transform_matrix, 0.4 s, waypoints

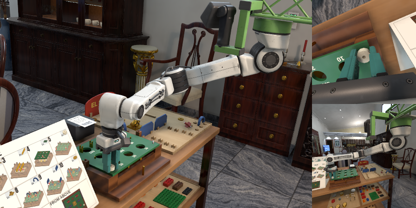R 642 559 101, 0 0 -100, 18 98 0, 25. Base. Camera -2 1368 720, 48 -80 -35, -84 -54 8
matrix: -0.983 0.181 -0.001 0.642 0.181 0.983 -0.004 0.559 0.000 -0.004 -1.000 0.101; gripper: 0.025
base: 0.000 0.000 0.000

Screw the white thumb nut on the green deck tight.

matrix: -0.558 0.830 0.006 0.643 0.830 0.558 0.000 0.559 -0.003 0.005 -1.000 0.102; gripper: 0.019
